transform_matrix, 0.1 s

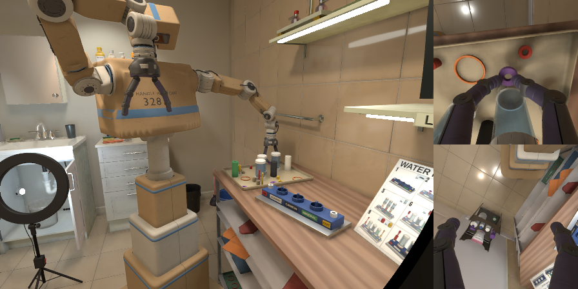R 292 -187 1240, 0 0 -100, 0 100 0, 126, tips 0 -74 146, 0 74 147. L 171 700 854, 0 0 -100, 52 85 0, 13, tips 0 17 147, 0 -12 148. Base. Camera 957 -548 1286, -70 68 -22, 70 71 -2
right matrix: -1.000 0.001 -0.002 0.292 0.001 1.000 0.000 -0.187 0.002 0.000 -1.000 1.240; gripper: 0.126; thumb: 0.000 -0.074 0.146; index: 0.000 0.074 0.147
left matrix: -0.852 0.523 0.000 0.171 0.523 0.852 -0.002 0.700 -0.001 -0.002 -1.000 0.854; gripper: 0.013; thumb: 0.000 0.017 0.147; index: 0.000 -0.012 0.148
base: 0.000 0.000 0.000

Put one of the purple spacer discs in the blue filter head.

right matrix: -1.000 0.001 -0.001 0.292 0.001 1.000 0.001 -0.187 0.001 0.001 -1.000 1.240
left matrix: -0.852 0.524 0.000 0.171 0.524 0.852 -0.003 0.699 -0.001 -0.002 -1.000 0.855; gripper: 0.000; thumb: 0.000 0.006 0.143; index: 0.000 0.004 0.141
